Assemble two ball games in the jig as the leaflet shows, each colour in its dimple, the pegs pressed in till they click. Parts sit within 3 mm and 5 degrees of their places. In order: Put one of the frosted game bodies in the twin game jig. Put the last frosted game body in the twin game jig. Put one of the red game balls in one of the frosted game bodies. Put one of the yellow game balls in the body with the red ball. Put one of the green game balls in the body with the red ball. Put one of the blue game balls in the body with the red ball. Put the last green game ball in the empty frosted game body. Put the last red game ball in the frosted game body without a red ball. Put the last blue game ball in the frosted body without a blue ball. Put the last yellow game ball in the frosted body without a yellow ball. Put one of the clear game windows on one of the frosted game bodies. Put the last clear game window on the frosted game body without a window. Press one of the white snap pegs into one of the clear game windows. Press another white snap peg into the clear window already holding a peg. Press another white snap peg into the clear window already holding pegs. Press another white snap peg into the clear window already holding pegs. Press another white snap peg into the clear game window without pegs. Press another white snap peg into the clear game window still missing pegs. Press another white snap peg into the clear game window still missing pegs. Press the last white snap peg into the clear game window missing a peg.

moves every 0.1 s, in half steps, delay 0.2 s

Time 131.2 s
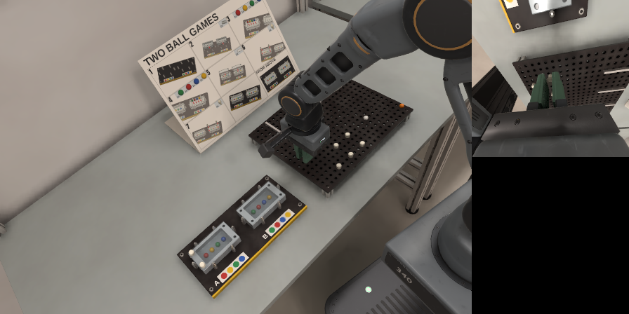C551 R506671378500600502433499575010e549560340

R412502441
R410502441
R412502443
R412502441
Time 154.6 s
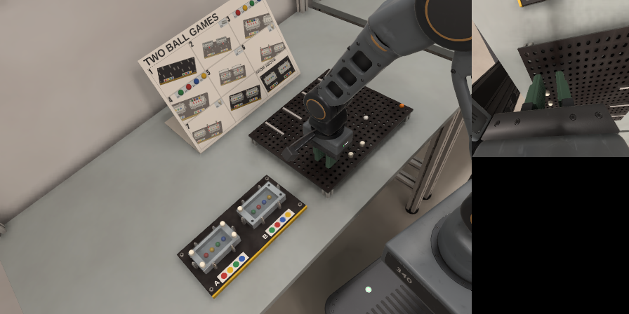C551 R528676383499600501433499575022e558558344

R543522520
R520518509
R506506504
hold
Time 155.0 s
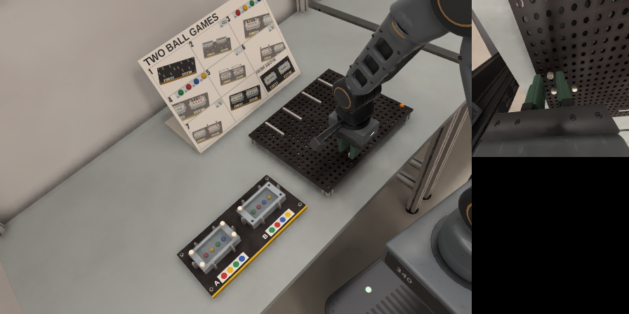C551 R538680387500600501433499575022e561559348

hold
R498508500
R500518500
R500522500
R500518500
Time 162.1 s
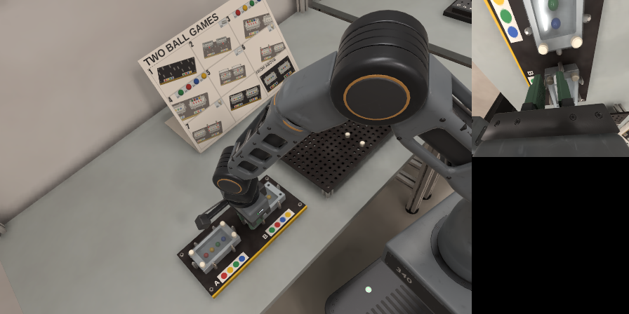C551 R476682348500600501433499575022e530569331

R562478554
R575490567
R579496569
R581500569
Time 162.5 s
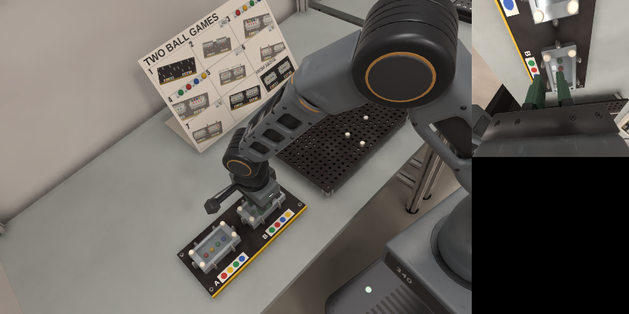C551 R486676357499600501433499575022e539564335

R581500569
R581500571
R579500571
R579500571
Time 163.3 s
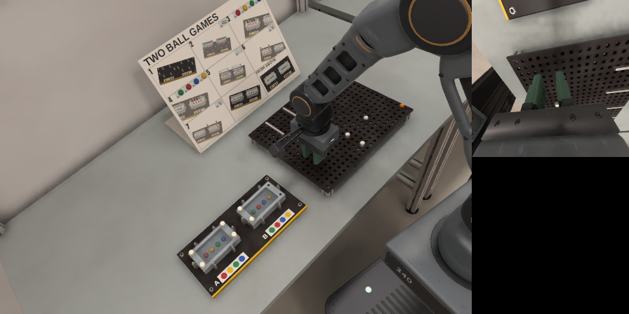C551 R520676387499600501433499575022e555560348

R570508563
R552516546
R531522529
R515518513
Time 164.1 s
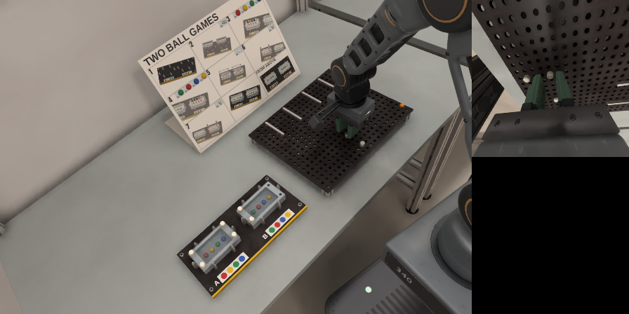C551 R539680403500600501433499575022e561563357

R500508500
R500518500
R500522500
R500520500
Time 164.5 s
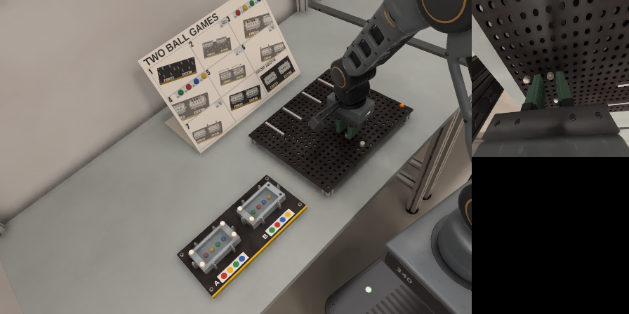C551 R539682403500600501433499575022e561564358

hold
hold
R500500500
hold
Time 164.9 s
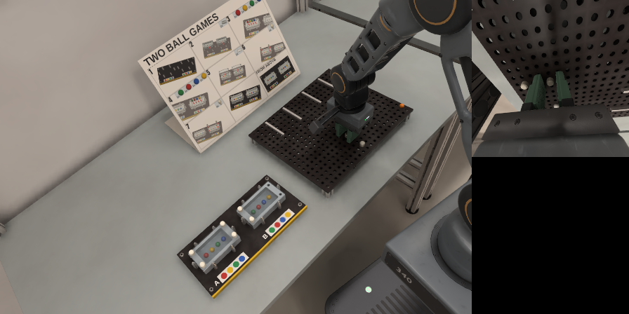C551 R539684403500600501433499575022e560566359

R500500500500500500478
hold
hold
hold
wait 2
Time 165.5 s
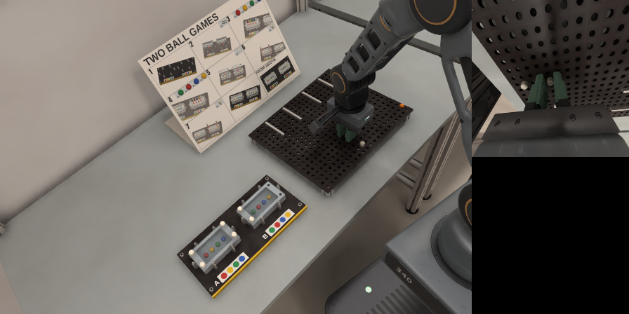C551 R539684403500600501433499575011e560566359

R500496500
R500480500
R496460498
R478446487
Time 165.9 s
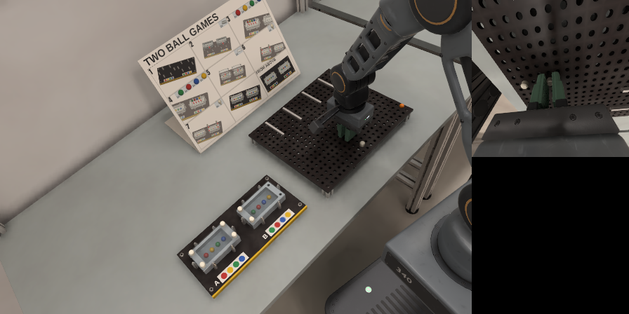C551 R539683403500600501433499575010e560565358

R455446474
R435462460
R420482451
R414494447
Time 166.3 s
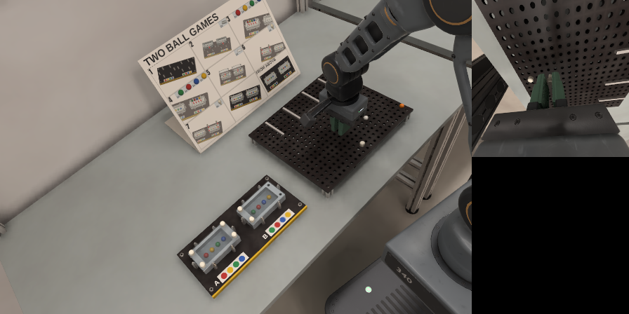C551 R530672398500600502434499575010e560560350

R412498447
R412500447
R412502447500498502500
R414504447
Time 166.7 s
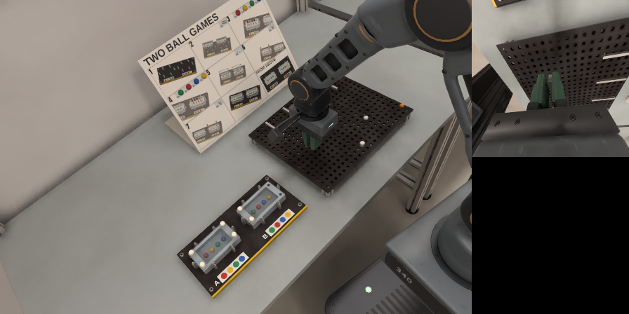C551 R511671387500600501433499575010e552560345

R414504447
R416512451498500500500
R426522457
R451532472
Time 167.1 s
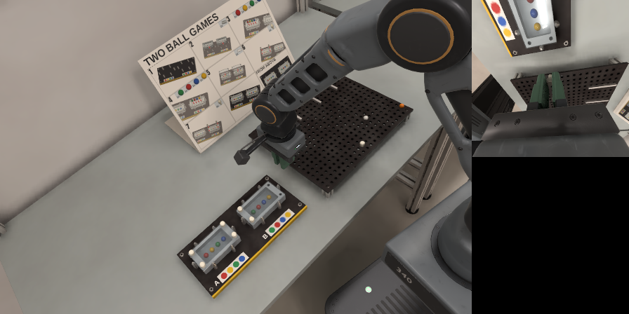C551 R493672376500600501433499574010e543564342

R477536485
R492526496
hold
R500500500
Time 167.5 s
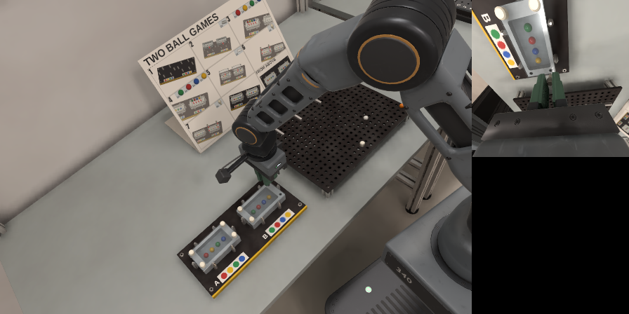C551 R486679372500600501433499574010e536568342

hold
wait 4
R500502500
R500506500
R500510500
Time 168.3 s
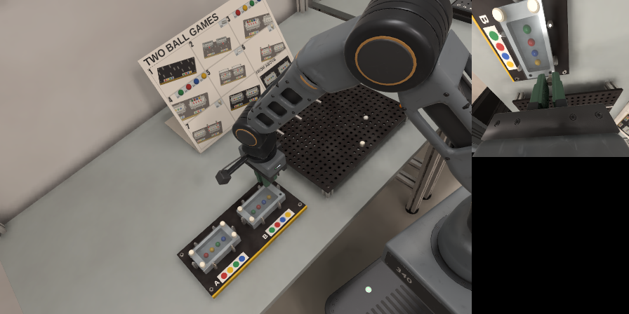C551 R486679372500600501433499574010e536568342

R500512500
R500514500
R500516500
R500518500
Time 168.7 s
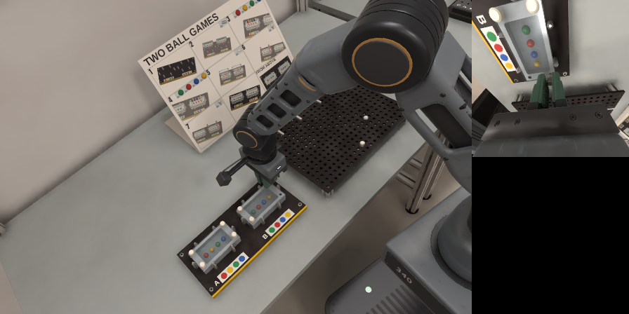C551 R486681372500600501433499574010e535569343

R500518500
R500518500
R500516500
R500516500
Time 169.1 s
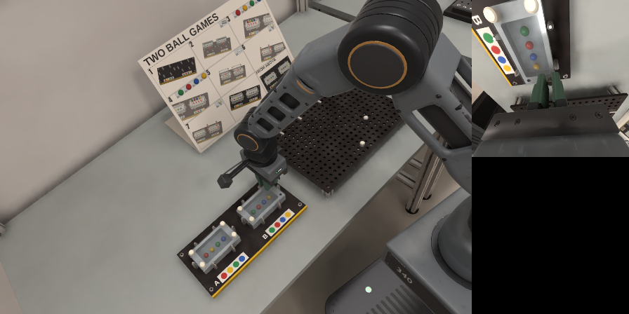C551 R486683372500600501433499574010e534570343

R500514500
R500506500
R500498500
R500496500
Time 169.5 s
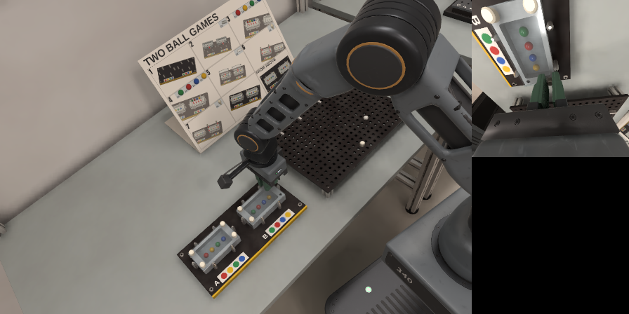C551 R486683372500600501433499574010e534570343

hold
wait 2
R500498500500500500514
R500498500500500500512
hold
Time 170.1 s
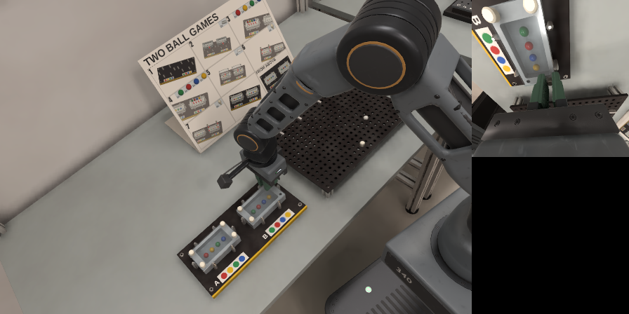C551 R486683372500600501433499574010e534570343

R500500500
hold
hold
R506490502
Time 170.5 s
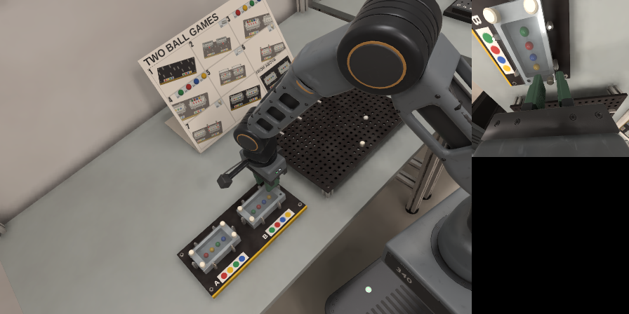C551 R486683372500600501433499574022e534570343

R514472505
R537464515
R567474526
R591486535
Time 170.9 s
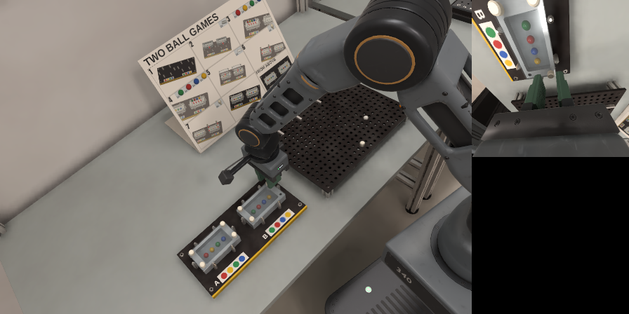C551 R490678373500600501433499574022e539567342

R602494540
R604498540
R604500540500502500500
R604500540
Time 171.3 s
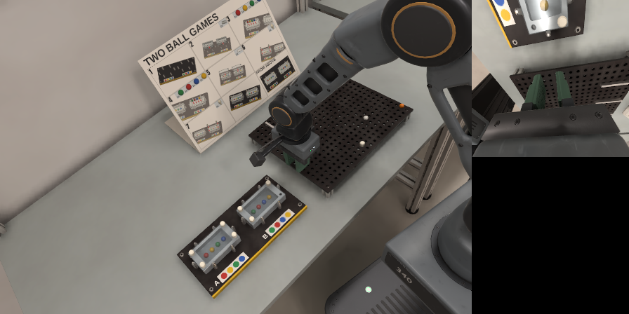C551 R511676381500600501433499574022e550561345

R604500540
R602502540
R599504538
R583510533
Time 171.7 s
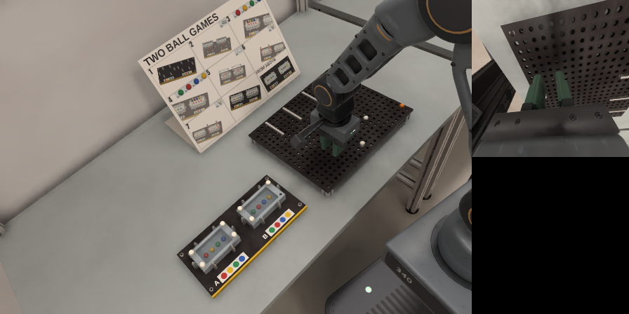C551 R533676390499600501433499574022e560559348

R557520524
R530520513
R512512504
hold
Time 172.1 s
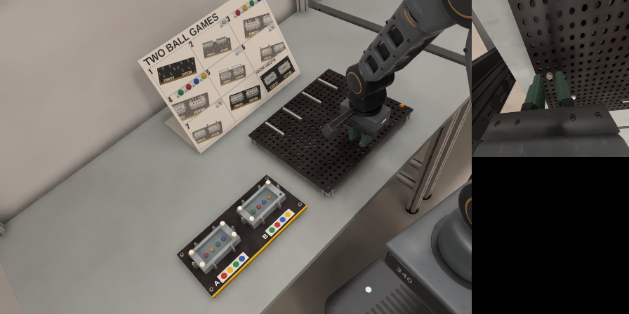C551 R546680395499600501433499575022e565560352

hold
hold
R500508502
R500518500
R500522500
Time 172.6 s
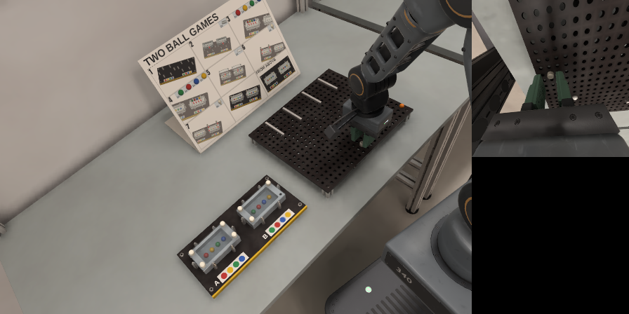C551 R546680395500600501433499574022e565560353

R500520500
hold
hold
R500500500
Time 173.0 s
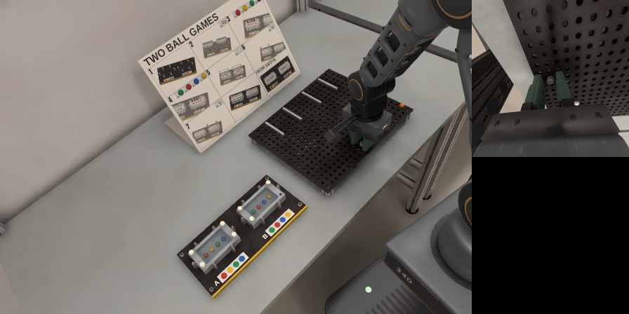C551 R547684395500600501433499574022e563562355

hold
R500500500500500500478
hold
hold
hold
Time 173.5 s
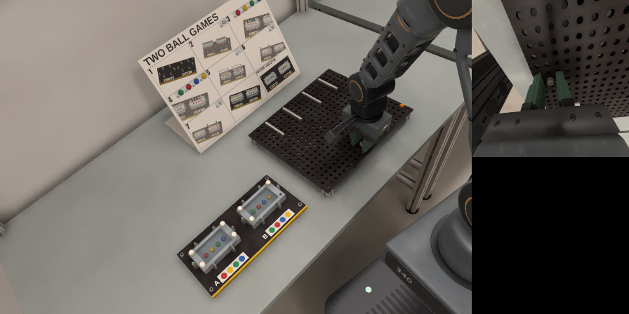C551 R547684395500600501433499574022e564562355

hold
hold
R500496500
R498480500
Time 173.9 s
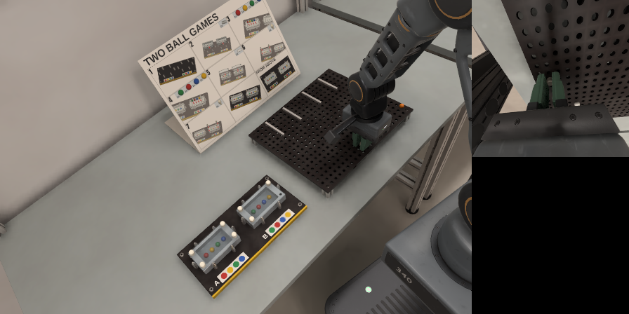C551 R547684395500600501433499574010e564562355

R496460498
R478446487
R455446474
R433462460
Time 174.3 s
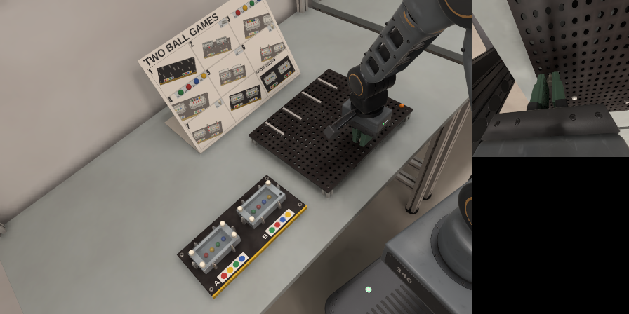C551 R545677394500600501433499575010e565558349

R420482453
R414494451
R412500449
R410502449
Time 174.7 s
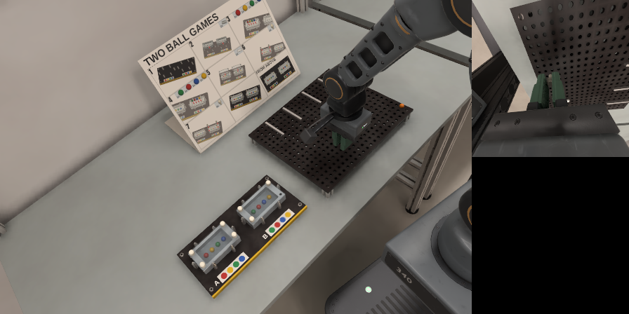C551 R528672385500600501433499575010e561556342

R410502449
R412502449
R412504449
R416512451
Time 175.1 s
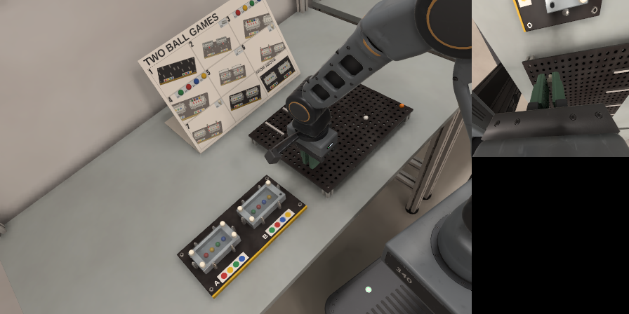C551 R509672374500600501433499575010e552558339

R424522457
R449532472
R476538487
R492526496
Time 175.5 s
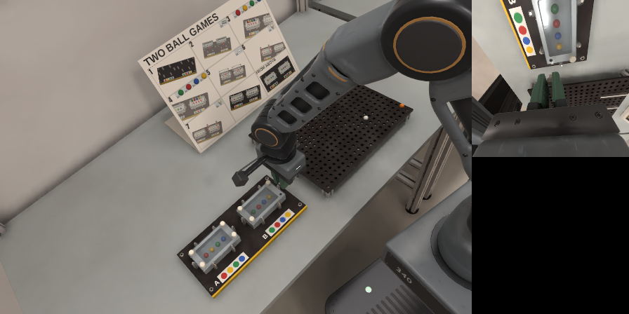C551 R494676365500600501433499574010e542562337

R498510500500498500500
hold
hold
hold
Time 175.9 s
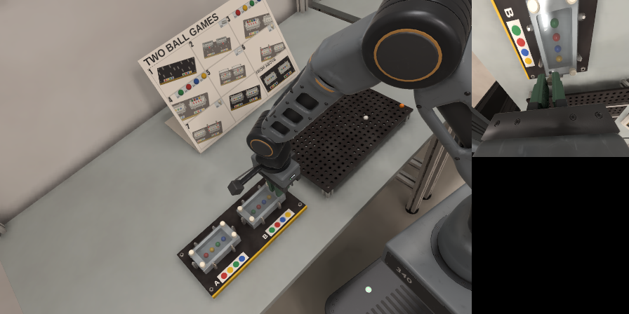C551 R493679364500600501433499574010e540564338

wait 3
R500502500
R500504500
R500508500
R500512500
R500514498
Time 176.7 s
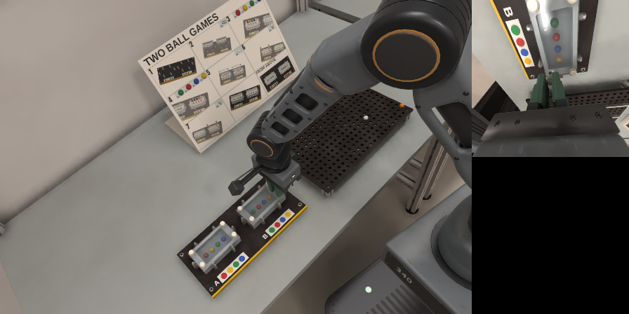C551 R493680365500600501433499574010e539565339

R500516500
R500518500
R500518500
R500518500
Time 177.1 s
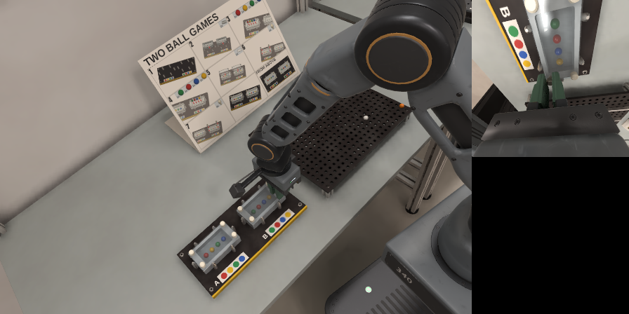C551 R493682364500600501433499574010e538566339

R500516500
hold
hold
R500506498
